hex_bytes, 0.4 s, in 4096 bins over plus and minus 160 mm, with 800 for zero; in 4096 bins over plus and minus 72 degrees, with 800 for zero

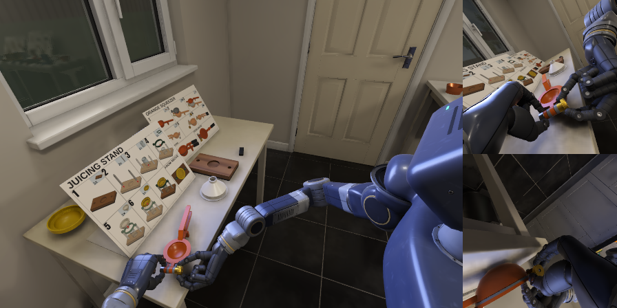R -157 631 343, -100 9 -4, 8 62 -78, 16, tips 19 31 124, 23 60 125, 7 63 125, -10 43 56, -22 42 51. L -214 625 343, 16 86 49, -3 50 -87, 4, tips 16 -33 124, 17 -59 125, 7 -45 62, -10 -43 56, -22 -42 51. Base. Camera 671, -2 57 82, 100 3 0

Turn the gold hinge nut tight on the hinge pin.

8008017F78027FF806C827DE70684080F86881180389682E800800800800800800800800800800800800FFF800800800800800800800800800800800800800800800800800800
